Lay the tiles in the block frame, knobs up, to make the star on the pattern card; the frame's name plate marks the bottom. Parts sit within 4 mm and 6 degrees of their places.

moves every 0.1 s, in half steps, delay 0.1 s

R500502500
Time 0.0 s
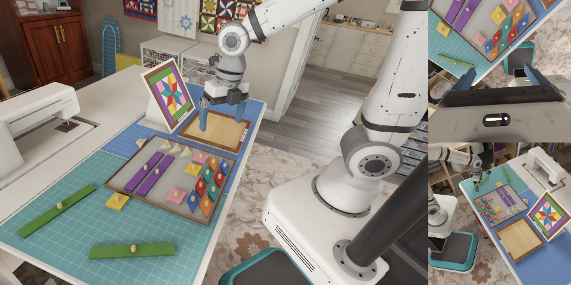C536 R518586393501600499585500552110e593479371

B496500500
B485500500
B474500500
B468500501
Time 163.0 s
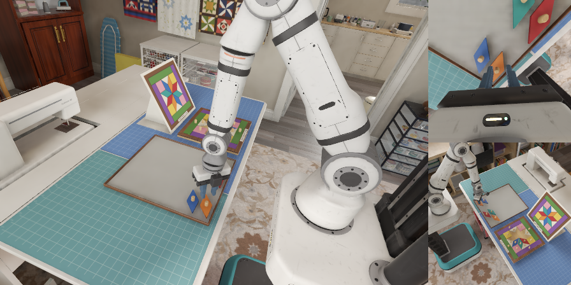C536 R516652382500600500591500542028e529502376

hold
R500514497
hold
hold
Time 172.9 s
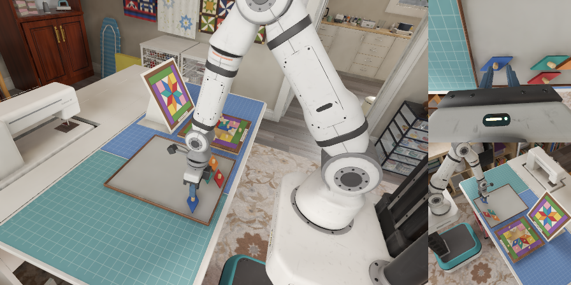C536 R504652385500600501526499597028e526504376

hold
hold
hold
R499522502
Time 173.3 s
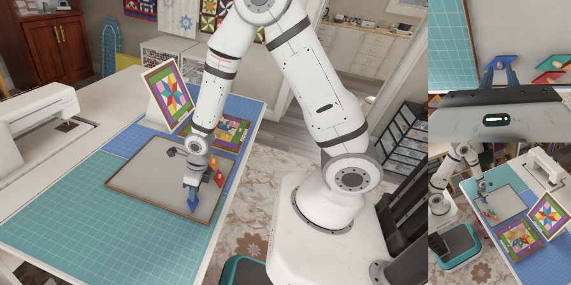C536 R504653383500600500526500597028e525505375

R499532502
R499538502
R500536500500498500472
R500528500
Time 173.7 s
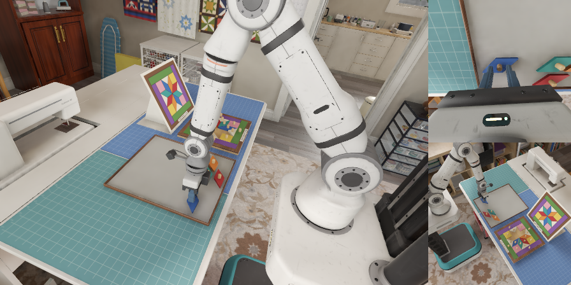C536 R504656383500600500526500597028e522508376

R500520500
R500516500
hold
hold
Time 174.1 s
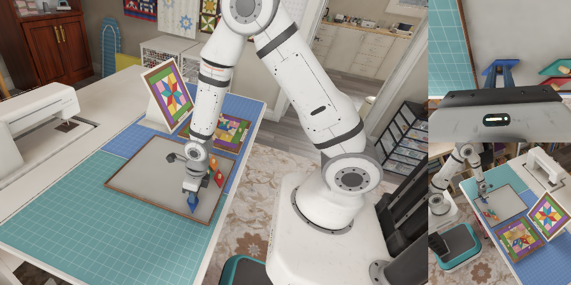C536 R504659383500600500525500597012e521510377

R500496500
R502478501
R502466504499502502500
R504466511500506500500
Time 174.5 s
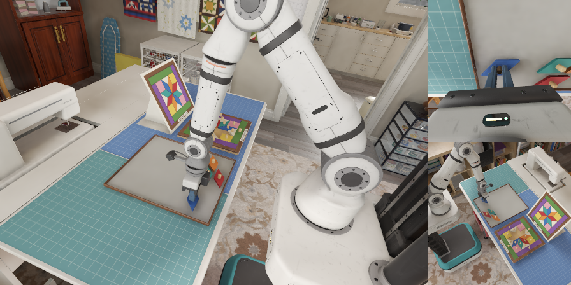C536 R504655383500600500525500597011e523507376

R503478531500512500500
R503490552500520500500
R505498578500530500500
R508502593500536500500
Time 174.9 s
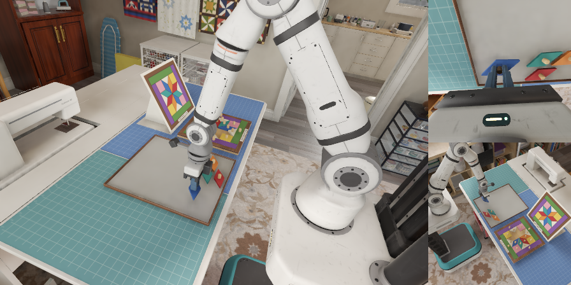C536 R505648390500600500534500594011e531501378

R508504601500538500500
R508506604501538498500
R508508604501540498500
R507510606503540500500
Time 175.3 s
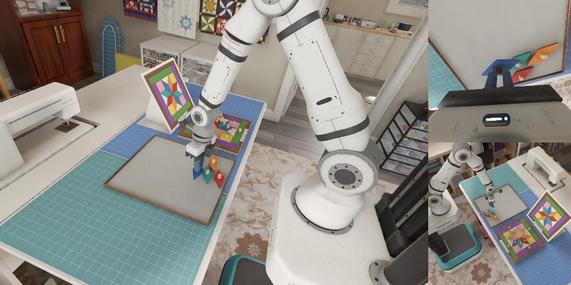C536 R506646411500600499558501581011e536503390

R507510606502540501500
R508510604500540500500
R508510604500540500500
R508510604501540498500
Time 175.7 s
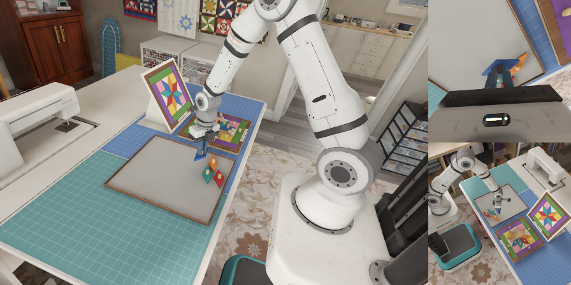C536 R508646434500600499580501560011e540507402

R507510603501540498500
R507512603502540501500
R508514604502538501500
R508514604500538500500
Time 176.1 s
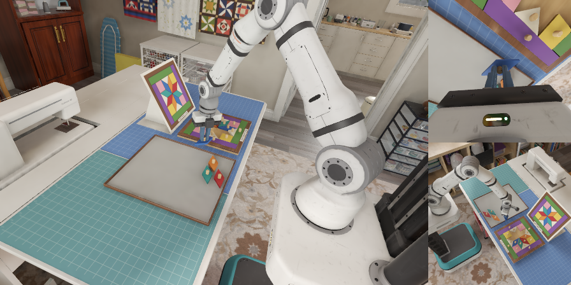C536 R509646456500600500594500533011e543513413

R507514603500540500500
R507514603503540500500
R508516599503538500500
R506516592500534500500
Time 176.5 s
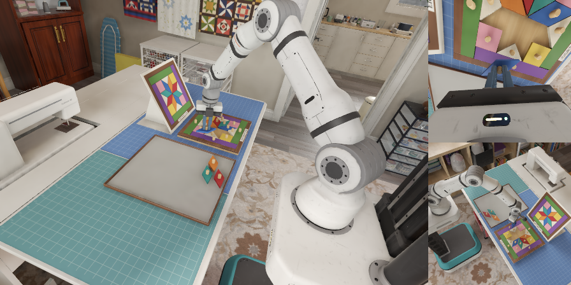C536 R511646479500600500600500504011e546522423

R506518579500530500500
R505522565502524501500
R504528545502518501500
R501532530500512500500
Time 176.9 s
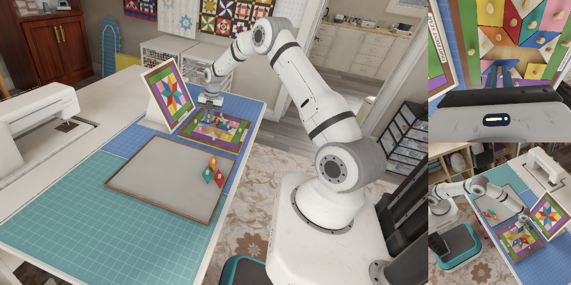C536 R512648496500600499598500481011e547533431

R500536518501506498500
R501538508
R500532503502500501500
R500524500
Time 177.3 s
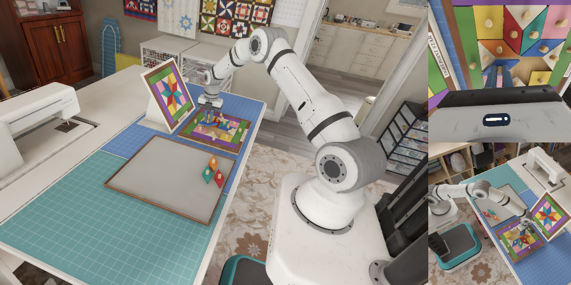C536 R513653501500600500597500475011e547540434

R501518498
hold
hold
hold
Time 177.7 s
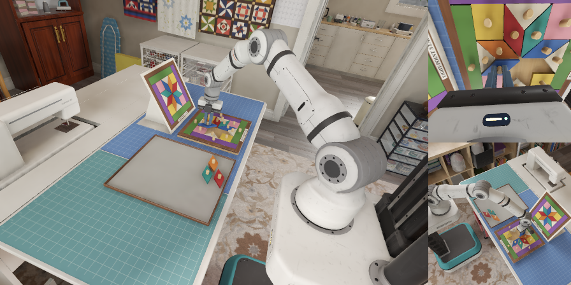C536 R513655501500600500597500476011e547541435

R500512500500502500500
R500514500
R500516500
R500518500
R500520500
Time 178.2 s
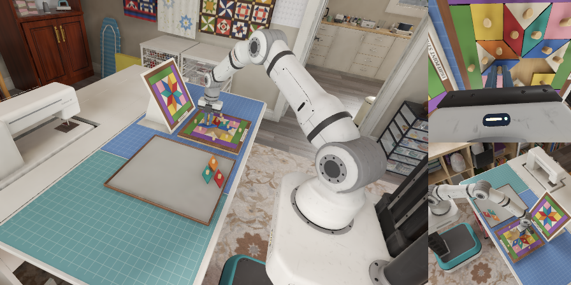C536 R513656501500600500597500475011e547541435

R499522502
R497520500
R497518500
hold
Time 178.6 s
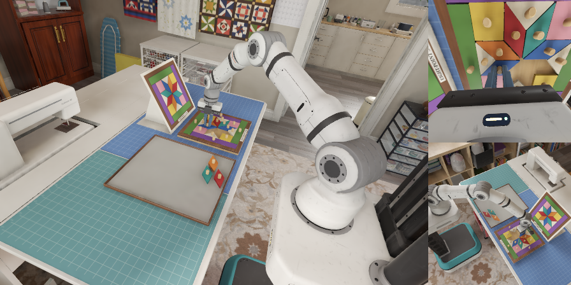C536 R512658501500600500597500475011e546542435

hold
hold
R500512500500500500517
hold
hold
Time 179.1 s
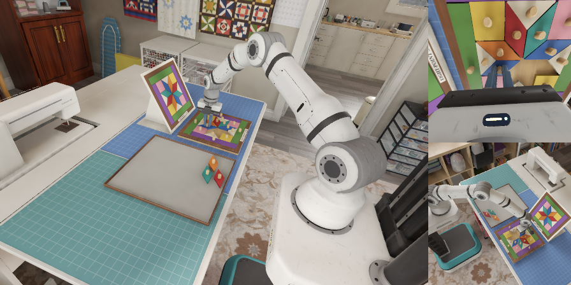C536 R512658501500600500597500475014e546543436

hold
hold
R503502500
R501490498
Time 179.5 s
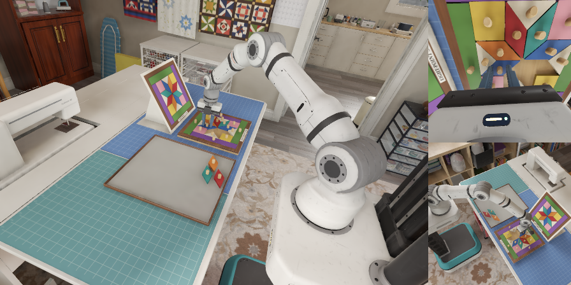C536 R512658501500600500597500475028e546543436

R501484496
R499486492500498500500
R501494474500490500500
R502500454500484500500
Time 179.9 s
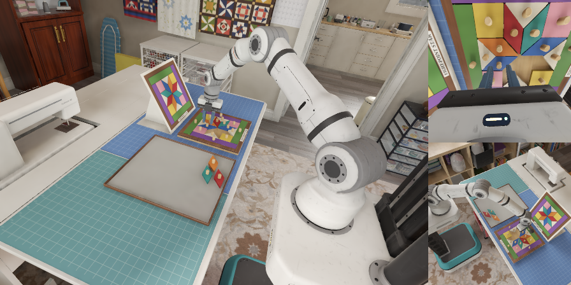C536 R512653499500600500597500476028e547539434

R504502430500476500500
R503504410498468499500
R503506398498466499500
R504506396500464500500
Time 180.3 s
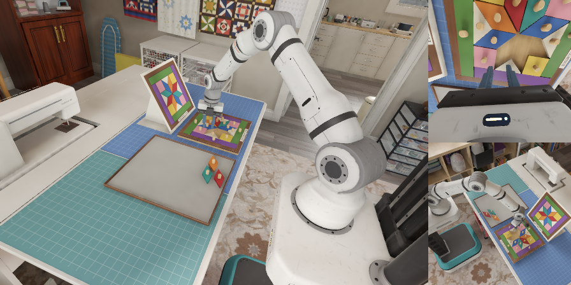C536 R513651483500600500600500496028e546528428

R506508395500464500500
R504510393498464499500
R504512393498464499500
R504514393500464500500
